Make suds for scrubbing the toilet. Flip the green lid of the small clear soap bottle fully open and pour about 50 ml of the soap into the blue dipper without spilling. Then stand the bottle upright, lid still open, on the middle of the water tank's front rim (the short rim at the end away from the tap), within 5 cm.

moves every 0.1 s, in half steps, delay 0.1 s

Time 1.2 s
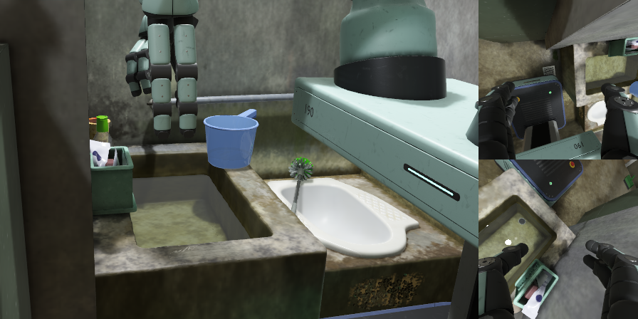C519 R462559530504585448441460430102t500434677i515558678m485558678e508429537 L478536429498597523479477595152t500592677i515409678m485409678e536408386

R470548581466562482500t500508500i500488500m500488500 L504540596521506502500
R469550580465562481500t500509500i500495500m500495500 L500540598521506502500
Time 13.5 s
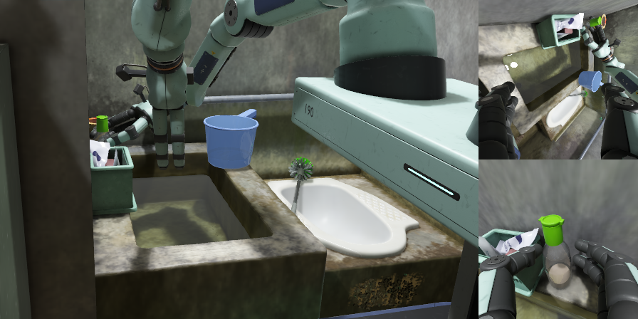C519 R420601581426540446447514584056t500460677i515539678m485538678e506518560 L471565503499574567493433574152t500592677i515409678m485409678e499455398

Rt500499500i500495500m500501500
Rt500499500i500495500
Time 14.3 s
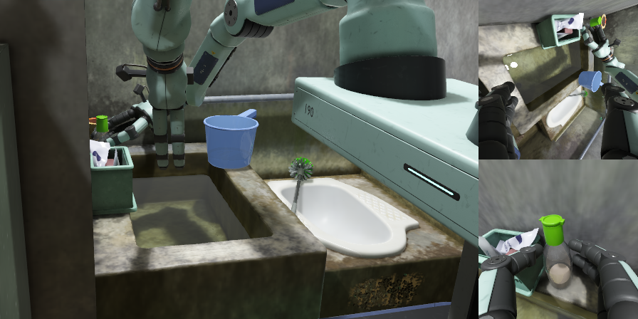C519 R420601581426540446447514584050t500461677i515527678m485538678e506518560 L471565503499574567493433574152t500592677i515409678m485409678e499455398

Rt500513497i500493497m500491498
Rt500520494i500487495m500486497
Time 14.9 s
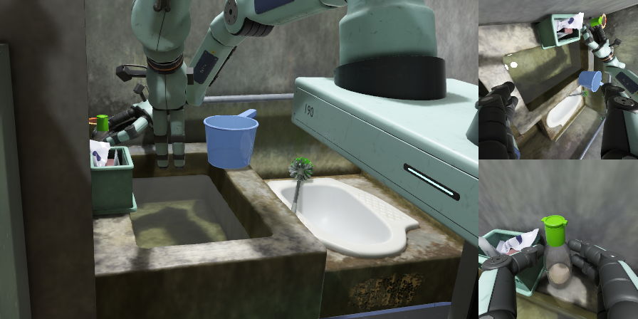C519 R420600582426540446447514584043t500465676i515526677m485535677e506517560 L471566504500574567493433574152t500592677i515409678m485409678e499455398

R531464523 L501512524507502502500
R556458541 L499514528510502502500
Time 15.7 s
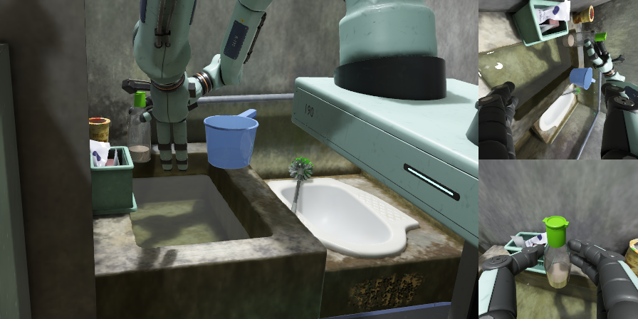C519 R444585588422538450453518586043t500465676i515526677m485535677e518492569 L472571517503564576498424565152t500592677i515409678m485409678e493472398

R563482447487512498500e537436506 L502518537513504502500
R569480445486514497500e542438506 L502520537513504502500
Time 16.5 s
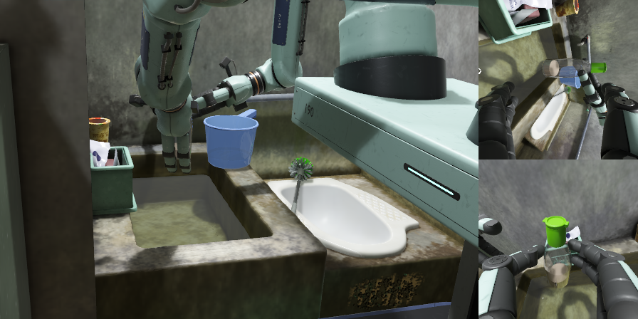C519 R473575565413532463475535590043t500465676i515526677m485535677e533467570 L474576532505552585503415552152t500592677i515409678m485409678e492493401

R514498486 L498506507503500500500
R504502496497500500500
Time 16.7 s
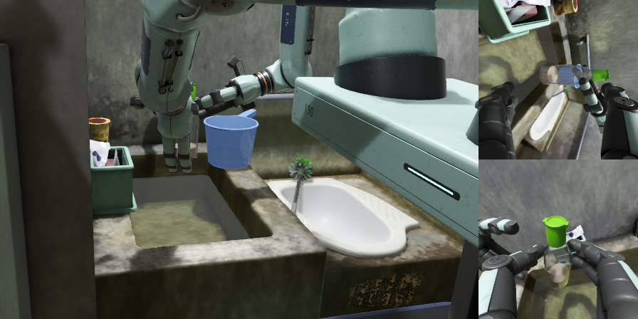C519 R476574562411530465477538590043t500465676i515526677m485535677e536466570 L474577533506551586503414551152t500592677i515409678m485409678e492495402

hold
R497502500 L499502499
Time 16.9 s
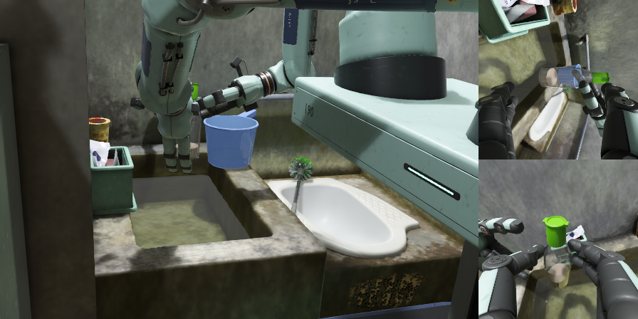C519 R477574561411530465478538590043t500465676i515526677m485535678e536466571 L474577533506551586504414550152t500592677i515409678m485409678e492496401

hold
L498504507497500500500
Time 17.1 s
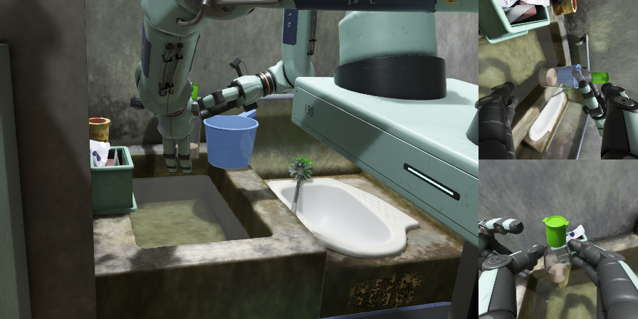C519 R477574561411530465478539589043t500465676i515526677m485535677e536466571 L474577533506551586504414550152t500592677i515409678m485409678e492496401

L498506516496500501500
L499508528493498504500
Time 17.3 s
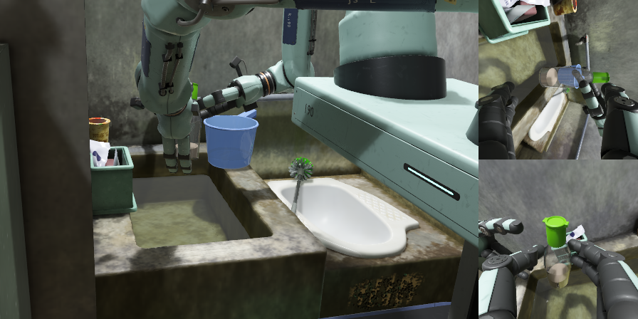C519 R477574561411530465477539589043t500465676i515526677m485535678e536466571 L474577534506551586504414551152t500592677i515409678m485409678e492496402

L499510540489498505500
L498508541490498504500
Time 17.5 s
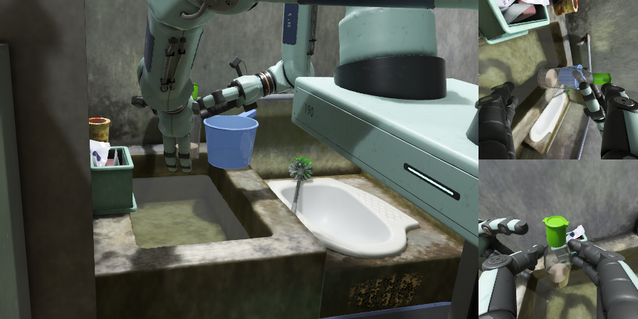C519 R477574561411530465477539589043t500465676i515526677m485535678e536466571 L474578536505553585504415553152t500592677i515409678m485409678e494494406

L499508534494498503500
R499502499 L500506520
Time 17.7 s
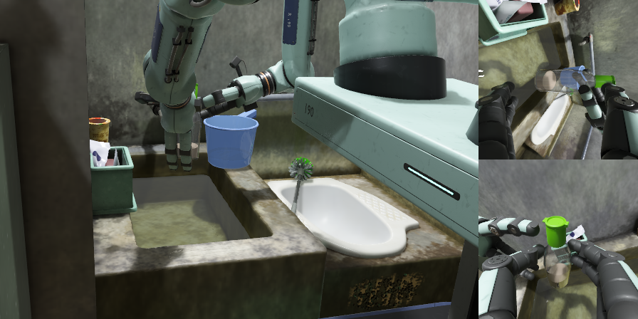C519 R477574561411530465477539589043t500465676i515526677m485535678e536466571 L474578541504557582506418556152t500592677i515409678m485409678e497492414

L498498513e506492506
L498490510
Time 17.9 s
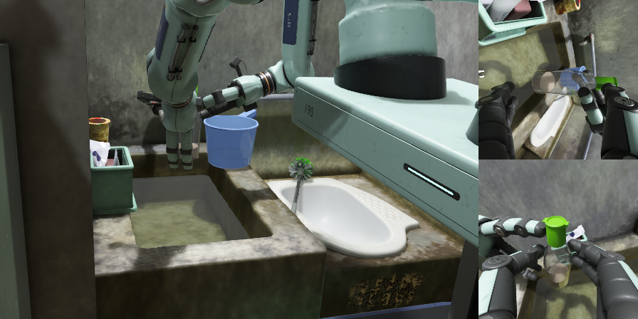C519 R477574561411530465477539589043t500465676i515526677m485535678e536466571 L475579543503557582506418557152t500592677i515409678m485409678e499492417

L498486510
L501482510
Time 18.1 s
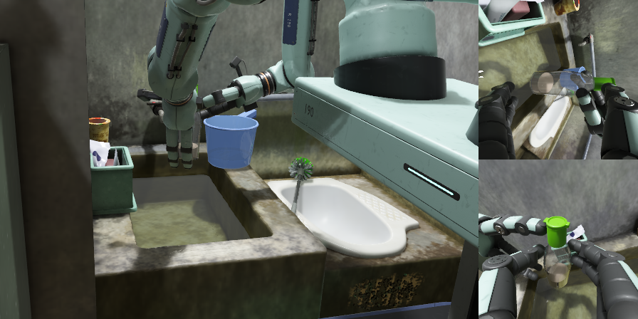C519 R477574561411530465478539589043t500465676i515526677m485535678e536466571 L474578544503557582506418557152t500592677i515409678m485409678e499492417

L500482511
L500478511492500500500t500505498
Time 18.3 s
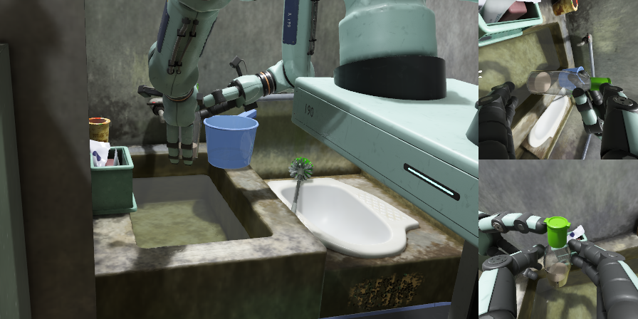C519 R477574562411530465478539589042t500465676i515526677m485534678e536466570 L475576545503557582506418557152t500588678i515409678m485409678e499490417

L500472514482500501500t500508497
L500468523474500502500t500510496
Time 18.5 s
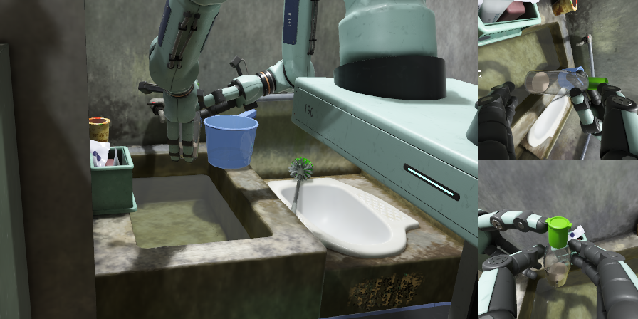C519 R477573562411530465478539589042t500466675i515526678m485534678e536466570 L475575545503559581506419559152t500585679i515409678m485409678e501487420

Rt500516496i500482494m500485496 L499468528469500502500t500514494e582440591
L499474534467498501500t500516493e583474589
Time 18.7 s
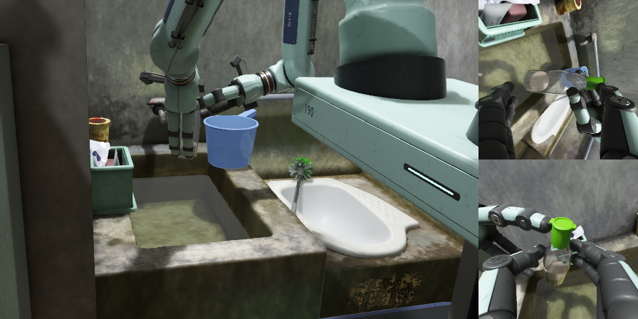C519 R477573562411529465478540589041t500467675i515528678m485534678e536466570 L475572547502566575506425566150t500582680i515409678m485409678e507480428

L498492530469498502500e579508585
L501502527474498502500t500499501
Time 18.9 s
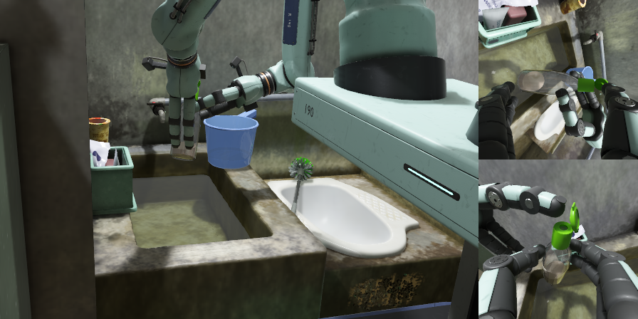C519 R477574561411530464477539589041t500466675i515527678m485533677e536466571 L475569550502574567506433574152t500595675i515409678m485409678e515478436

L498502521484498501500t500496502
L498504513490500501500t500495502
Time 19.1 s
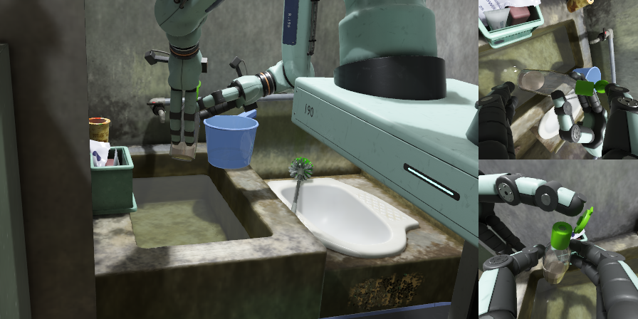C519 R477574561411530464477539589041t500466676i515526678m485533677e536466571 L475569552501581559507441580152t500597674i515409678m485409678e521482444

L497506506496500501500t500496502
Lt500498501
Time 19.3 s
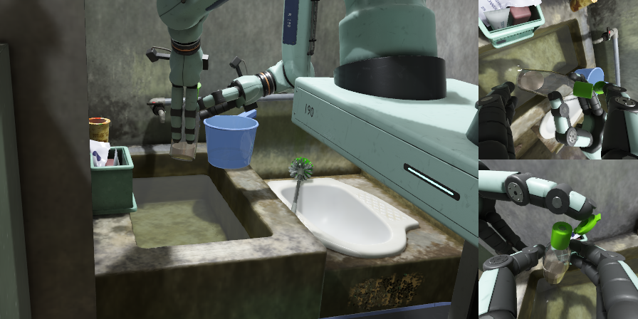C519 R477574561411530465477539589041t500466676i515526678m485533677e536466571 L475569554501583556506444583152t500593676i515409678m485409678e524487446

hold
hold
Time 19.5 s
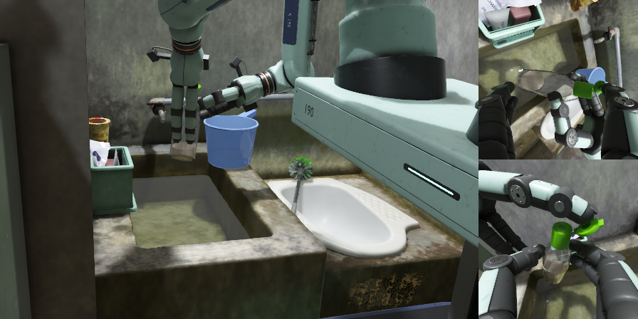C519 R477574561411530465477539589041t500466676i515526678m485532677e536466571 L476569554500583556507444583152t500592677i515409678m485409678e524487446

hold
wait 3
L497504503
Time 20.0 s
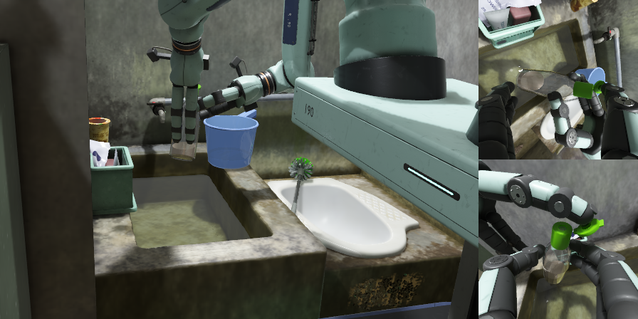C519 R477574561411530465477539589041t500466676i515526678m485533677e536466571 L475569554500583556507444583152t500592677i515409678m485409678e524487446

L497508506
L500512508
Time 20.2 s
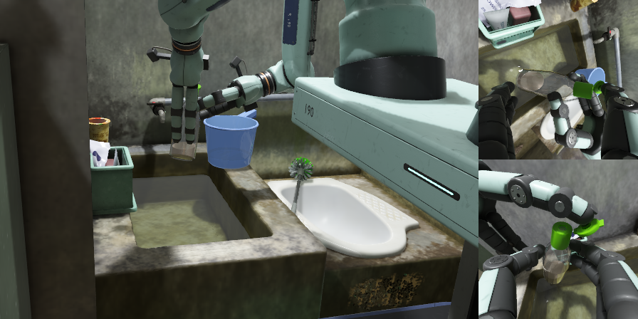C519 R477574561411530465477539589041t500466676i515526678m485533677e536466571 L475570554500583556507444583152t500592677i515409678m485409678e524487446

L501516510
L501514510
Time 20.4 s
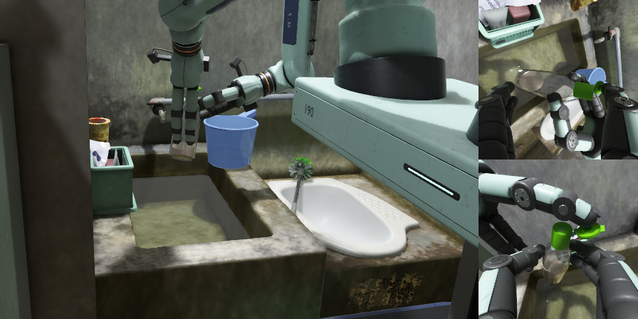C519 R477574561411530465477539589041t500466676i515526678m485532677e536466571 L476571555500583556507444583152t500592677i515409678m485409678e524489447

L500510506
L499508504
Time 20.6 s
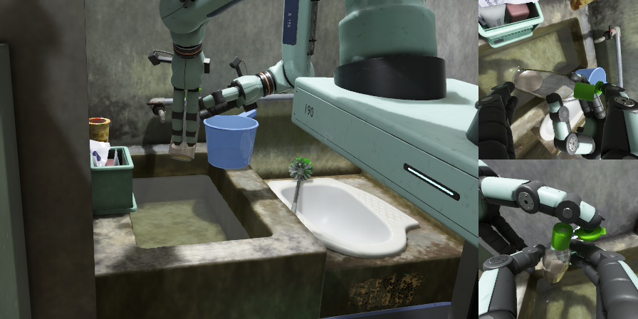C519 R477574561411530465478539589041t500466676i515527678m485532677e536466571 L476572556500583556507444583152t500592676i515409678m485409678e525492447

L497504503
L496498499497500500500
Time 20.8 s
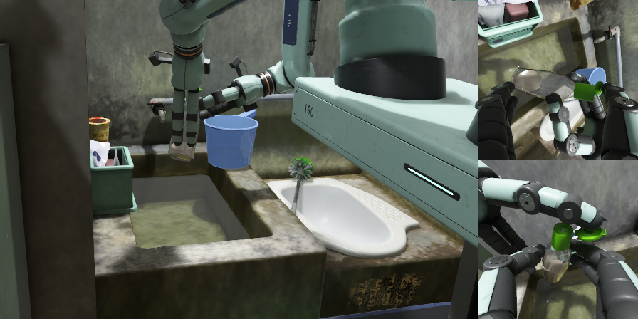C519 R477574561411530464477539589041t500466676i515527678m485532677e536466571 L476572556500583556507444582152t500592676i515409678m485409678e525492447

R500500500501500499500 L496488493494502500500
R503498509504502496500 L493476487489504503500
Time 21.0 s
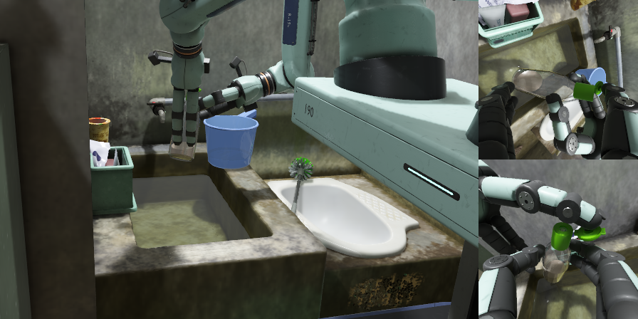C519 R477574561411530464477539589041t500466676i515526678m485532677e536466571 L476571555500583555507445583152t500592676i515409678m485409678e525492447

R507496521507506490500 L491462479486506505500
R513490540512510480500 L491450467483506505500
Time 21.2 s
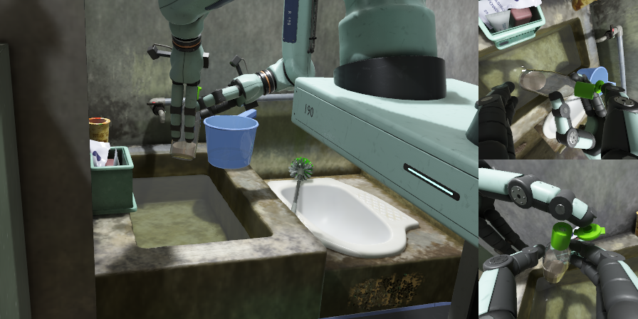C519 R478573563412532466479538590041t500466676i515526678m485532677e536465570 L475568554500586552509448585152t500592677i515409678m485409678e525491447

R519484551515514472500 L490448455482506504500
R519484551516514471500 L494460448486504503500
